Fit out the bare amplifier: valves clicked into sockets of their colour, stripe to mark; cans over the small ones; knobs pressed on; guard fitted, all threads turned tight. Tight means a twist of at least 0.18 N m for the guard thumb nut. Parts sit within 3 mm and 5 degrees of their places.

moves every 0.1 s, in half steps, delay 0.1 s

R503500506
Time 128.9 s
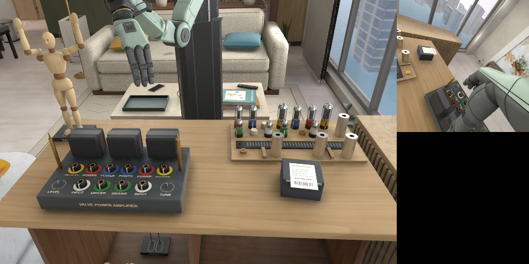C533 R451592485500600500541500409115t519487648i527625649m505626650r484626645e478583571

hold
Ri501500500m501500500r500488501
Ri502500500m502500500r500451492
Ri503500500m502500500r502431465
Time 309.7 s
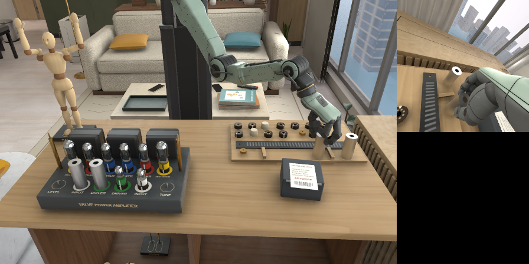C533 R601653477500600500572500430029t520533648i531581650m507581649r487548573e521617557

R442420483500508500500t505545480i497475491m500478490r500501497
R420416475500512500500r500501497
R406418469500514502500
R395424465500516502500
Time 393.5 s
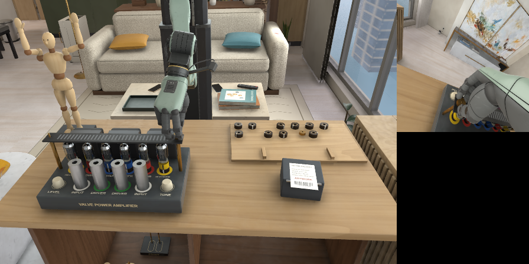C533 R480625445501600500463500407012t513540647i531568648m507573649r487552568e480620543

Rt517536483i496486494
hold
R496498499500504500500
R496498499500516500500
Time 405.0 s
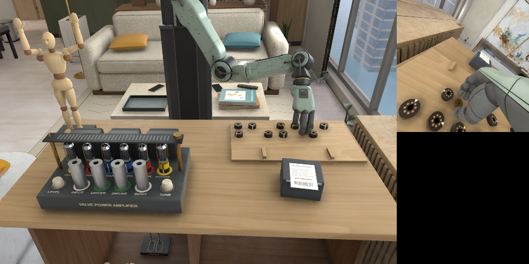C533 R597666512500600500484500401028t519532649i531580650m508580650r487548580e524628583

R498516502t500506500i500496500m500496500
R500508500t500506500m500496500
R500504500t500505500i500496500m500495500
Rt500500499i500496500m500496500
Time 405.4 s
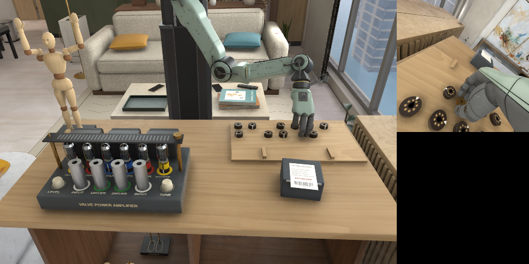C533 R597669512500600500484500401020t519537649i531577650m508576650r487548580e524629583

Rt500501499i500499500m501500500
Rt502521493i499492497m500493496r500500498
Rt505539484i497484494m499485493r500500496
Rt507549475i496476490m498478489
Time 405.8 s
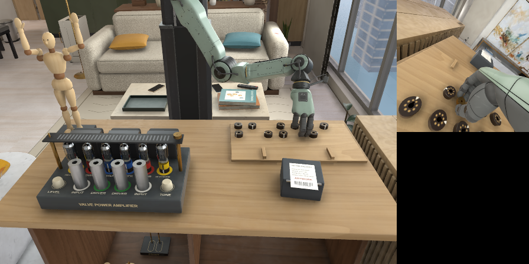C533 R597669512500600500484500401015t520540648i531575650m508574649r487548579e524629583

R498496500t506546476r500500496
R494482499t505544476i496475489m500477488r500500497
R485466495t504542477r500500497
R453454487500502500500t504541478i496476490m500478489r500501497
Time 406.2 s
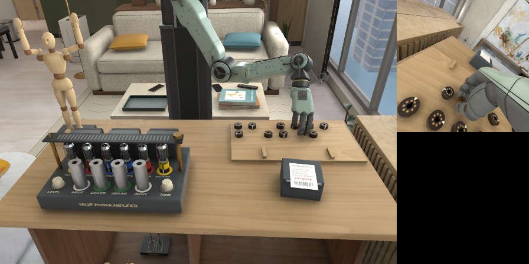C533 R596667512500600500484500401012t522543648i531575650m508574649r487548574e523629583

R418450477500506500500t502539481i496479492m498481491r500501497
R394452470500506500500t501535483i496481493m498483492r500501497
R382458468500506500500t500532485i496482493m499484493r500501497
R375462467500508502500t500529487i497483494
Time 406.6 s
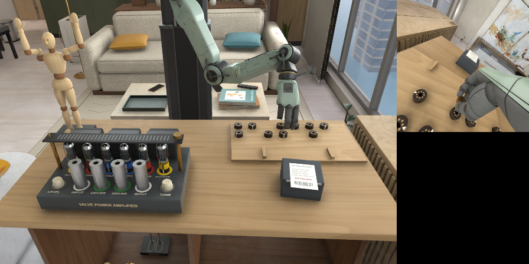C533 R578656507501600500481500402012t522543648i531575650m507574649r487550570e516632583

R375462465500508502500t500528488m500485493r500501498
R375462465500506502500r500502499
R375464465502506502500
R375464465502508502500t500529487m500484493
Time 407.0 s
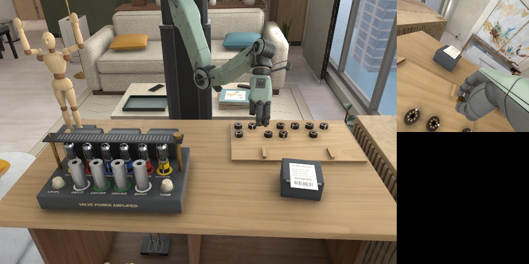C533 R551648500501600500476501403012t521543648i532574650m507574649r487552568e504637582

R375466465500508502500
R375468465498506502500t500531486i496482493m500483492
R375468465500506502500
R375468465500508502500
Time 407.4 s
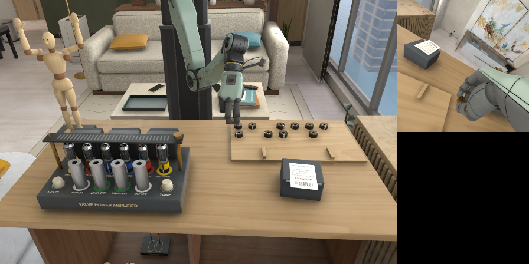C533 R523641493501600501471501404012t520543648i532574649m506574649r487552568e495638580

R375468463t501532485i496481493m501482491
R375470463498506502500
R377472465498506502500
R377474465500506502500t501534485
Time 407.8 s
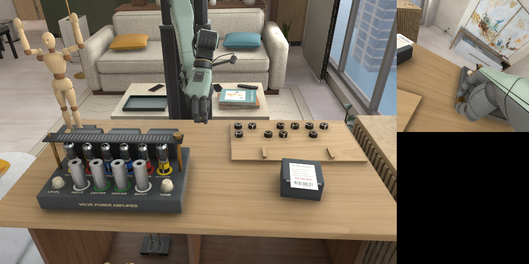C533 R496634485501600501467501406012t520543648i531574649m508575649r487552568e486638574

R375474465500506502500
R375476463498506502500
R375478463498506500500t502533485m499482492
R375476465498506500500
